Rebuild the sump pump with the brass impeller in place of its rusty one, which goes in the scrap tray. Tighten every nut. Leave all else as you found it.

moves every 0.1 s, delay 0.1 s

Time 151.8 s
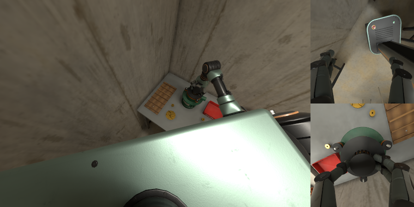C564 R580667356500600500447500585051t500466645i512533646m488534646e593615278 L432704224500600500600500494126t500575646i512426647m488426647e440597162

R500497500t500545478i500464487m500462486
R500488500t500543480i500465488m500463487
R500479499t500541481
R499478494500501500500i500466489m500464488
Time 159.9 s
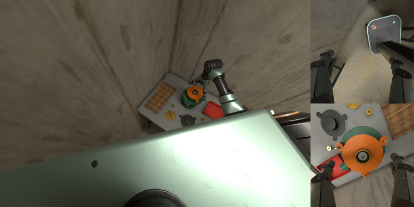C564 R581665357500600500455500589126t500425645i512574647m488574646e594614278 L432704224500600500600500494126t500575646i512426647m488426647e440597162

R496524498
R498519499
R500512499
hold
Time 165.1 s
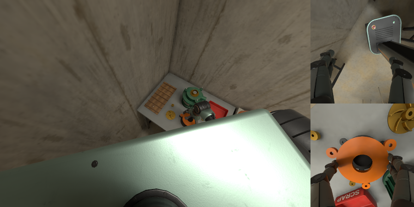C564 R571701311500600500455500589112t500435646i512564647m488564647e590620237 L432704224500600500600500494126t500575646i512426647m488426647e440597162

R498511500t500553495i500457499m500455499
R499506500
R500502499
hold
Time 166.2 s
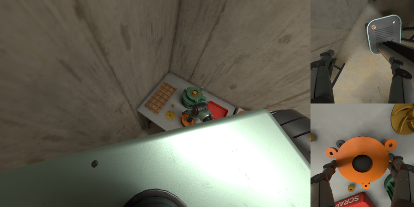C564 R570706311500600500455500589118t500432646i512567647m488568647e587621238 L432704224500600500600500494126t500575646i512426647m488426647e440597162

Rt500492499
Rt500495500
Ri500501500
hold
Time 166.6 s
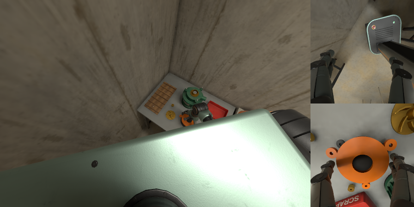C564 R570706311500600500455500589126t500424645i512574647m488574647e587621237 L432704224500600500600500494126t500575646i512426647m488426647e440597162

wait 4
R500494500
R500485500
R499478500
R496475502
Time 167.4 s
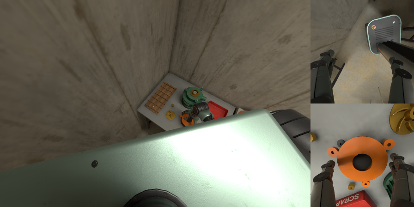C564 R570702310500600500455500589126t500424646i512574647m488574647e589620237 L432704224500600500600500494126t500575646i512426647m488426647e440597162

R493470504
R490462507
R489453512
R489446518
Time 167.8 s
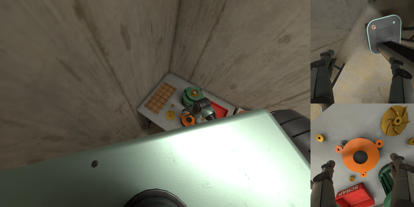C564 R567688313500600500455500589126t500424646i512574647m488574647e592619239 L432704224500600500600500494126t500575646i512426647m488426647e440597162

R492445524
R496447530
R503457537
R510466546
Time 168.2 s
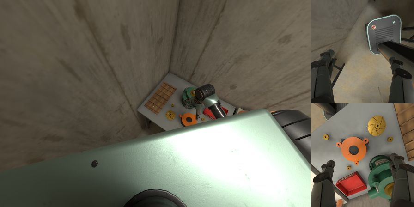C564 R565667323500600500455500589126t500424646i512574647m488574647e596618253 L432704224500600500600500494126t500575646i512426647m488426647e440597162

R518481551
R524495552
R526504550
R524510542
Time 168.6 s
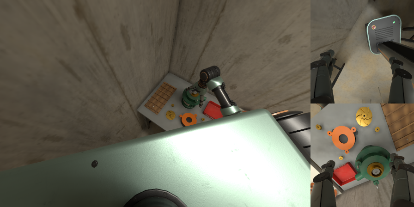C564 R573661343500600499455500589126t500424646i512574647m488574647e597615271 L432704224500600500600500494126t500575646i512426647m488426647e440597162

R519510533
R514509524
R508505513
R504502505
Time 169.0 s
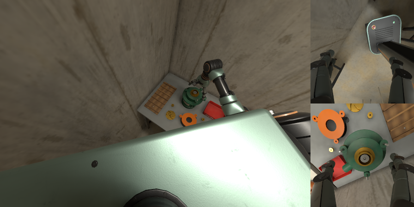C564 R580664355500600499455501589126t500424646i512574647m488574647e595614278 L432704224500600500600500494126t500575646i512426647m488426647e440597162

hold
hold
R499499499
hold
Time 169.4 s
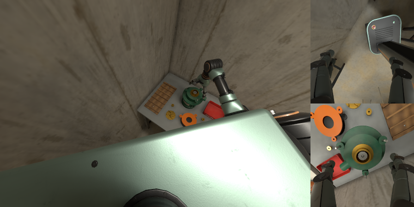C564 R582665357500600500455500589126t500424646i512574647m488574647e594614279 L432704224500600500600500494126t500575646i512426647m488426647e440597162

hold
R499499499
hold
R499499498
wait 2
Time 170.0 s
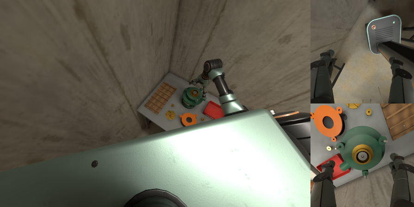C564 R581665357500600500455500589126t500424646i512574647m488574647e594614279 L432704224500600500600500494126t500575646i512426647m488426647e440597162

R498511499
R497523499
R497530499
R499529499
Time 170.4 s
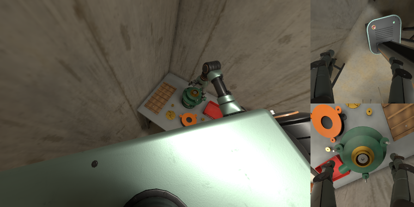C564 R581670356500600500455500589126t500424646i512574647m488574647e592615278 L432704224500600500600500494126t500575646i512426647m488426647e440597162

R500526499
R500522499
R500512500
hold
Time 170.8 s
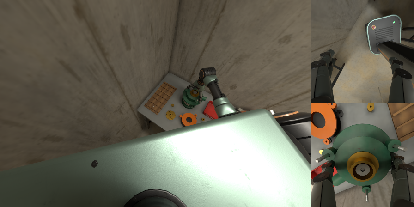C564 R580681356500600500455500589126t500424646i512574647m488574647e588618278 L432704224500600500600500494126t500575646i512426647m488426647e440597162

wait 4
R500499499
hold
hold
Rt500505500i500495500m500495500
hold
Rt500505500
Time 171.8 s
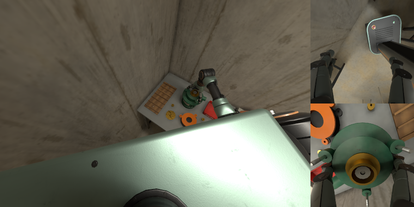C564 R580682356500600500455500589126t500427646i512571647m488571647e588618277 L432704224500600500600500494126t500575646i512426647m488426647e440597162

Rt500504500i500496500m500496500
Rt500504500i500496500m500496500
Ri500496500m500496500
Rt500507503i500494502m500494502
Rt500528504i500478504m500479504
Rt500548501i500463503m500463503
Rt500553498i500458502m500458502
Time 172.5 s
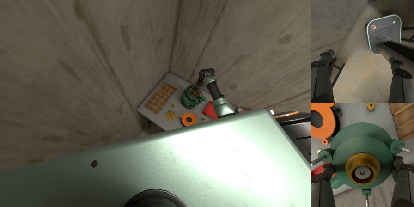C564 R580682356500600500455500589115t500433646i512566647m488566647e588618277 L432704224500600500600500494126t500575646i512426647m488426647e440597162

R500493500t500552496i500456500m500456501
R500482500
R500470501i500455500
R500463500
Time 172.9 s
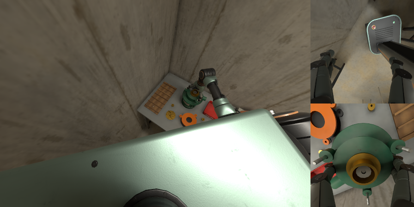C564 R580679355500600500455500589112t500436646i512566647m488566647e590617276 L432704224500600500600500494126t500575646i512426647m488426647e440597161

R500463500
R500464500
R499466495
R496473485
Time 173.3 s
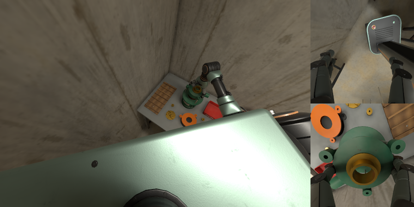C564 R581667356500600500455500589112t500436646i512566647m488566647e593615278 L432704224500600500600500494126t500575646i512426647m488426647e440597162

R494480471
R493483456
R493484443
R494487435
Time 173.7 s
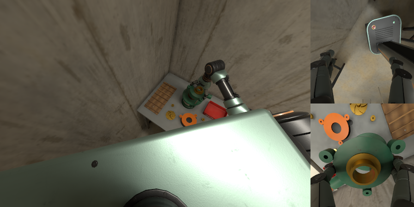C564 R579660346500600500455500589112t500436646i512566647m488566647e602612270 L432704223500600500600500494126t500575646i512426647m488426647e440597161

R497494434
R500502437
R504510440499501500500
R510518445
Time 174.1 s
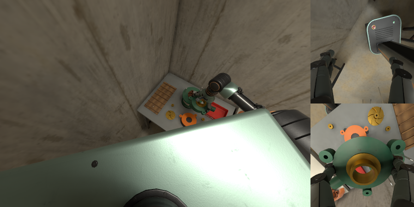C564 R577658321500600501455500589112t500436646i512566647m488566647e622595255 L431704224500600500600500494126t500575646i512426647m488426647e440597162

R515526449
R521534454
R527539459
R534544465
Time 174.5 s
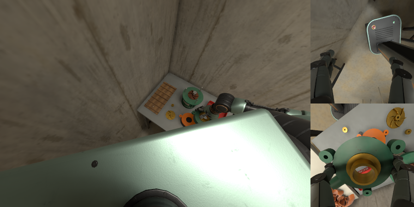C564 R583669299500600500456500590112t500436646i512566647m488566647e634569255 L431704224500600500600500494126t500575646i512426647m488426647e440597162

R537545469
R539547472
R537545476
R532544480500501499500
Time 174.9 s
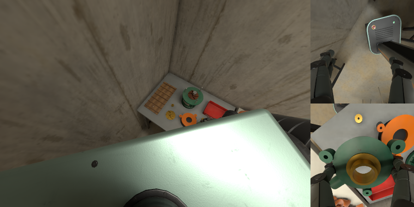C564 R599692285500600500456500590112t500436646i512566647m488566647e629579236 L431704224500600500600500494126t500575646i512426647m488426647e440597162

R524539485
R513531492
R505522497
R500513500
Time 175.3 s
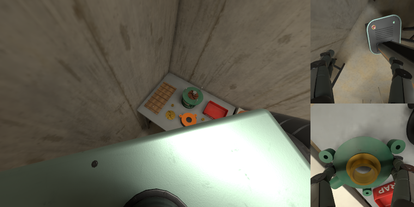C564 R608708279500600500457500590112t500436646i512566647m488566647e620591227 L431704224500600500600500494126t500575646i512426647m488426647e440597162

R499508500
R499503500
hold
hold
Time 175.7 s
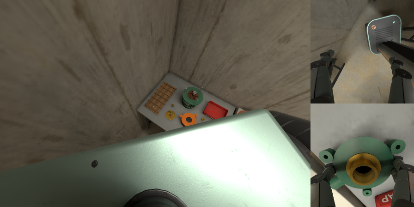C564 R608712279500600500457500590112t500436646i512566647m488566647e617595227 L431704224500600500600500494126t500575646i512426647m488426647e440597162

hold
hold
hold
R498497501
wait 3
R499499500t500536501i500468503m500468503
Rt500510502i500491502m500491502
R499499500t500499500i500501500m500501500
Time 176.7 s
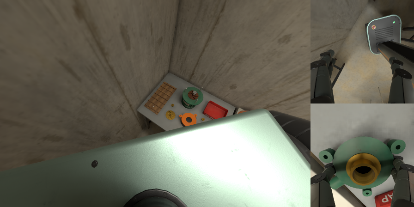C564 R608712279500600501457499590114t500435646i512566647m488567647e617595227 L432704224500600500600500494126t500575646i512426647m488426647e440597162

Rt500498500i500502500m500502500
Rt500498501i500503501m500503501
Rt500496501i500504501m500503501
Rt500492500i500505501m500504501
Rt500492499i500504500m500503500
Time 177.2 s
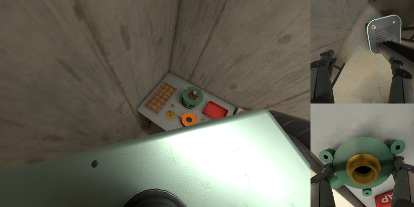C564 R608712279501600500457500590125t500430646i512572647m488572647e617595227 L432704224500600500600500494126t500575646i512426647m488426647e440597162

Rm500502500
Rt500499500
Rt500501500
Rm500499500
Rt500501500i500499499
Rm500498500
R499496500
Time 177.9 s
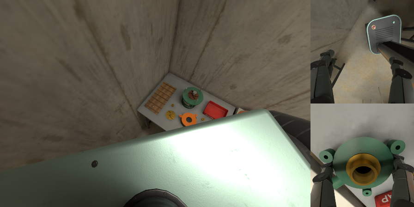C564 R608712279501600500457500590126t500425645i512574646m488575647e617595227 L432704224500600500600500494126t500575646i512426647m488426647e440597162

R500487501
R500478501i500500501
R499475500i500500501
R499478500
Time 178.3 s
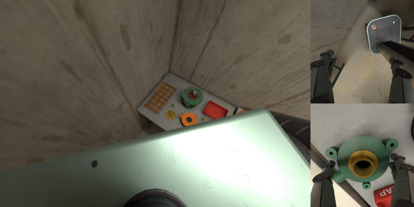C564 R609706279501600500457500590126t500425646i512575646m488574647e621590228 L432704224500600500600500494126t500575646i512426647m488426647e440597162

R499487500i500499500
hold
hold
R499498502500502500500t500501500m500499500
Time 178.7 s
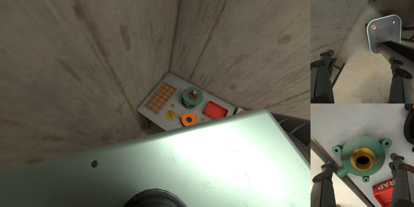C564 R608702279501600500457500590126t500425646i512574647m488574647e626583231 L432704224500600500600500494126t500575646i512426647m488426647e440597162

R494492509500512500500t500509500i500491500m500491500
R489484519500524500500t500512500i500488500m500488500
R483477529500537500500t500511500i500489500m500489500
R481472535500545500500t500508499i500489499m500489499
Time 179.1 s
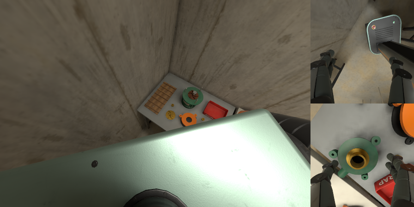C564 R605697286500600500486500599109t500436646i512562647m488562647e628582236 L432704224500600500600500494126t500575646i512426647m488426647e440597162

R479468538500550500500t500507500i500489500m500489500
R478466540500552500500t500506500i500489500m500489500
R478465541500554500500t500506500i500488500m500488500
R479464543500556500500t500507500i500488500m500488500
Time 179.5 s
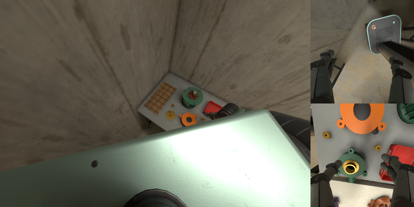C564 R598685300500600499546500589091t500443646i512551647m488551647e630580244 L432704224500600500600500494126t500575646i512426647m488426647e440597162

R480464544500558500500t500508500i500488500m500488500
R480464545500559500500t500508500i500488500m500488500
R480466546500558500500t500509500i500488500m500488500
R481467550501559500500t500509500i500488500m500488500
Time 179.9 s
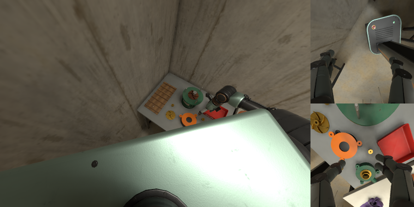C564 R589669321500600499598500518065t500453646i512536647m488535647e626588255 L432704224500600500600500494126t500575646i512426647m488426647e440597162

R482473552501559500500t500509500i500495500m500495500
R484479554500558499500t500511500i500495500m500495500
R485488555500558500500t500512500i500496500m500496500
R487499554500554500500t500512500
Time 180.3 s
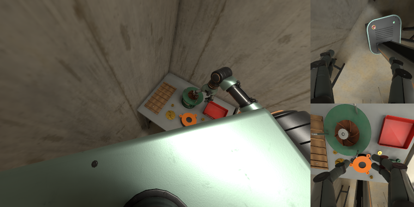C564 R583660343499600500580501439046t500465646i512528647m488528647e609607268 L432704224500600500600500494126t500575646i512426647m488426647e440597162

R492508544500544499500t500512497i500489497m500489497
R495510532500533499500t500503500i500499500m500499500
R498507517501520499500t500501500
R499503506501509499500
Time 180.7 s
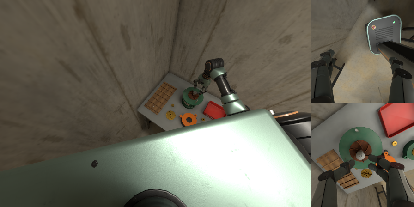C564 R581664356499600499541500409033t500473645i512524646m488523646e595613279 L432704224500600500600500494126t500575646i512426647m488426647e441597161

hold
R500499499
Rm500501500
hold
hold
